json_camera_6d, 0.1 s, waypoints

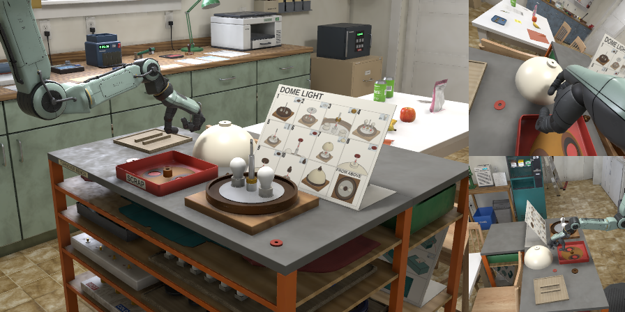R -164 -73 1819, -4 89 46, 95 -11 29, 21, tips 23 28 128, 23 83 130, 8 53 88, -13 48 79. Base. Camera 606, -1 -95 -31
{"arm": {"position": [-0.164, -0.073, 1.819], "rotation": [-0.308, -0.446, 0.840, 0.950, -0.108, 0.292], "gripper": 0.021, "thumb": [0.023, 0.028, 0.128], "index": [0.023, 0.083, 0.130], "middle": [0.008, 0.053, 0.088], "ring": [-0.013, 0.048, 0.079]}, "base": [0.000, 0.000, 0.000]}

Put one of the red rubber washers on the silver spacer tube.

{"arm": {"position": [-0.198, -0.069, 1.881], "rotation": [-0.328, -0.445, 0.833, 0.943, -0.112, 0.312], "gripper": 0.024, "thumb": [0.022, 0.026, 0.128], "index": [0.022, 0.085, 0.130], "middle": [0.008, 0.053, 0.090], "ring": [-0.013, 0.048, 0.080]}, "base": [0.000, 0.000, 0.000]}
